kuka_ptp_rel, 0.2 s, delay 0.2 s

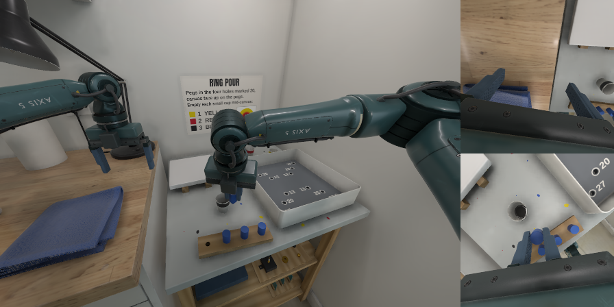R joints 116 26 -101 111 -85 86 -77, 430 -71 121, 28 -9 -96, -34 -94 -1, 21. L joints 114 35 -101 75 -72 98 -140, 534 214 174, 0 0 -100, 0 -100 0, 110. Torso joints 253. Base. Head -9 28. Camera 120 -15 410, 88 -14 -46, -16 -99 0

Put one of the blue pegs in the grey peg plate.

R: PTP_REL {A1 0.02, A2 4.31, A3 -2.15, A4 -3.62, A5 -1.08, A6 -1.19, A7 -7.75}
R: GRIP(9.8)
L: PTP_REL {A1 -0.04, A2 0.10, A3 -0.01, A4 0.12, A5 -0.03, A6 -0.08, A7 0.01}
